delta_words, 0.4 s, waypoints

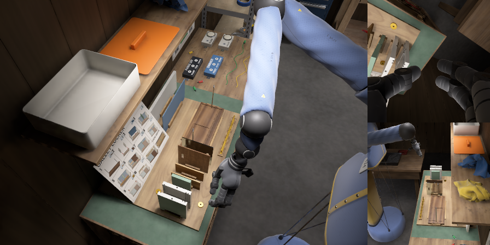R 108 989 417, -33 91 -23, 12 -20 -97, 25, tips 0 -25 176, 15 23 178, -15 23 178. Base. Camera 1332, -1 79 61, 100 1 0

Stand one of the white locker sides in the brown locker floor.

R right 1 down 9 near 7 tipaway 6 cw 12 tipleft 2 open 1t500500500i500501500m500500500 B500500500
